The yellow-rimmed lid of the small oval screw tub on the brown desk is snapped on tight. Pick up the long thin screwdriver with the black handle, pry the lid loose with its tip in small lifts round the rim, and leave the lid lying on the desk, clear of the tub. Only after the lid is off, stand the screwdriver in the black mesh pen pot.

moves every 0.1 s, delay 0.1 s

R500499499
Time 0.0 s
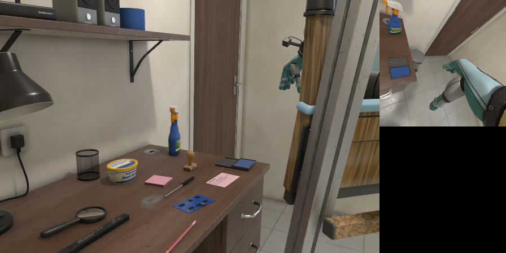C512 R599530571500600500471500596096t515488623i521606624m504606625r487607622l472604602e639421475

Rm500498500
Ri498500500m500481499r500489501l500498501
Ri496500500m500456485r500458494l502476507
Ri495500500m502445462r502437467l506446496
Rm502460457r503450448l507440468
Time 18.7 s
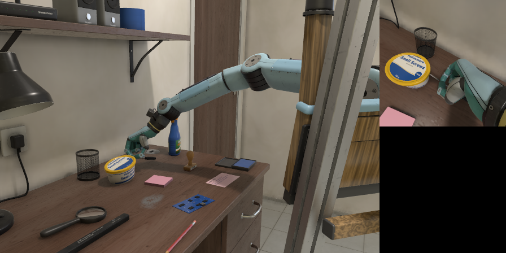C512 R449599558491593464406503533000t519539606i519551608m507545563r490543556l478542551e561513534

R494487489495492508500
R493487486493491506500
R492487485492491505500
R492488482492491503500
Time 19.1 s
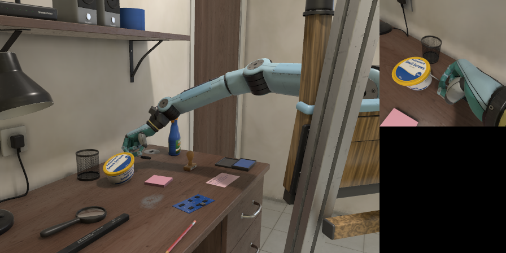C512 R447595554487590458403498524000t519539607i519551608m507545563r490543556l478542551e563517535

R493489482492493503500
R495490482493496502500
hold
R499495492
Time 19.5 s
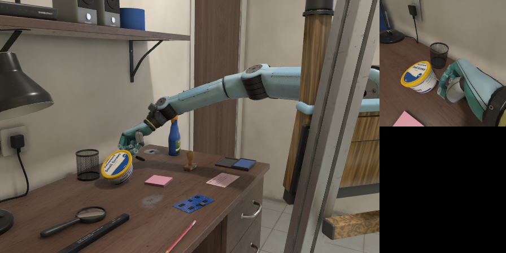C512 R445592548488586450402496517000t519539607i519551608m507545563r490543556l478542551e561521534

hold
R500498498499500500500
hold
hold
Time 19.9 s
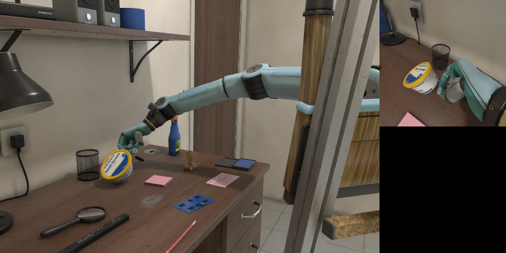C512 R445591547488585448402497517000t519539607i519551608m507545563r490543556l478542551e561521534

hold
R499498494499500501500
R498497488497500501500
R497497484496500501500
R497497484495500501500
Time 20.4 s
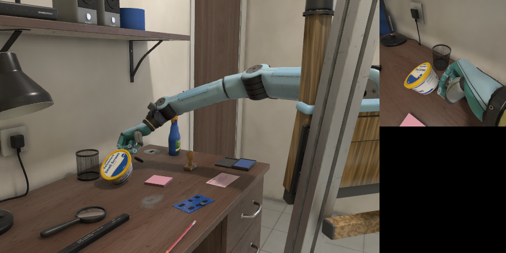C512 R444591545488584447402496517000t519539607i519551608m507545563r490543556l478542551e561521534

R498498489496500501500
R500499495496500501500
R501499499
R501499501498500501500
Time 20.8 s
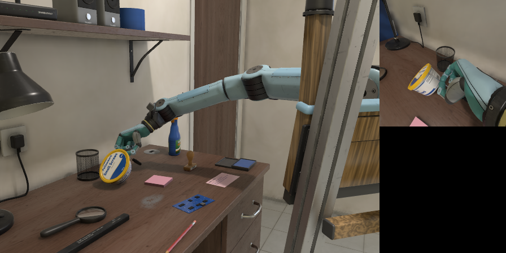C512 R443591541487581443402496517000t519539607i519551608m507545563r490543556l478542551e561522534

R501499501
hold
hold
hold
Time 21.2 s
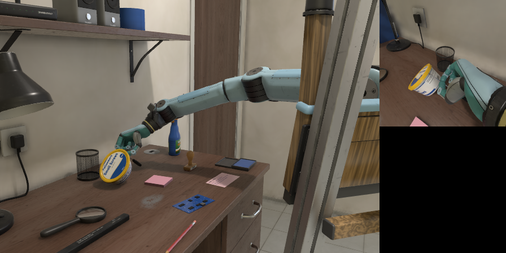C512 R443591542486580441402496517000t519539607i519551608m507545563r490543556l478542551e561523534

R501499501
R502499503
R502499505
R502500506
R502500507
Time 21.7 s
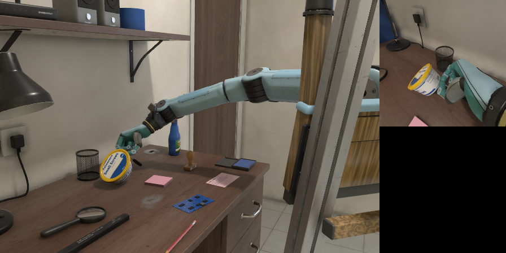C512 R444591543486580441402496517000t519539607i519551608m507545563r490543556l478542551e561524534

R503501508
R503501510
R504502511
R504501511t501514491i504485488
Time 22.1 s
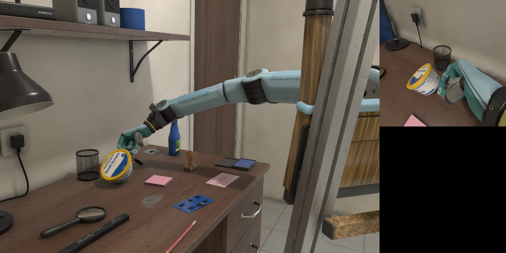C512 R444591546486580441402496518000t519539607i519551608m507545563r490543556l478542551e561525534

R504500511
R504499511
R503499511
hold
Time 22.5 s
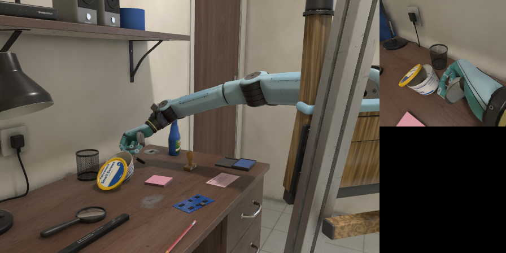C512 R445592550486580441402496517000t518539606i519550608m507545563r490543556l478542551e560527533

R502499504
hold
hold
hold
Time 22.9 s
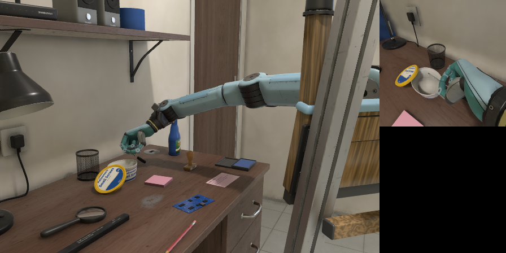C512 R446592552486580441402496517000t518539606i519550608m507545563r490543556l478542551e559528532

R498499496507500498500
R496498492513500497500e506478505
R495497489518500495500e506467504
R496497489520500495500
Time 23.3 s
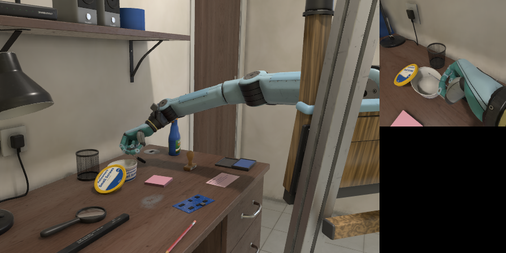C512 R445593551488583446402496517000t518539606i519550608m507545563r490543556l478542551e559525533

R496498489521500495500
R495499489522500495500
R496500489522500495500
R497501489521500495500
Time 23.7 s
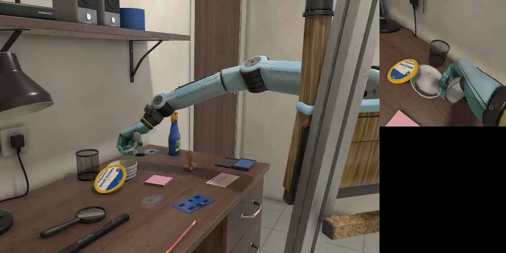C512 R444593549493594466401498517000t518539606i519551608m507545563r490543556l478542551e559513533

R497502489521500495500
R498504488521500495500
R497506486521500494500
R497508486520500495500
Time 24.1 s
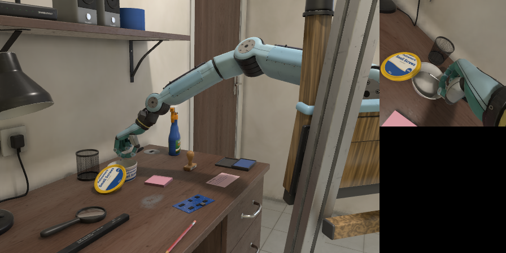C512 R443595546498599490401500516000t518539606i519551608m507545563r490543556l478542551e552499526

R498505489515500497500
hold
hold
R500499499
